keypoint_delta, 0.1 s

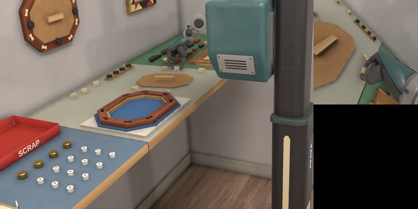R 35 558 1802, -3 100 1, -93 -4 35, 11, tips 15 27 125, 15 64 126, 6 43 74, -10 40 66, -21 39 60. Base. Camera 577, -4 38 93, 100 9 0

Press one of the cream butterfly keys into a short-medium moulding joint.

R500500500490500504511501496t500508498i501491497m500500497r500500497l500500498 B500500500
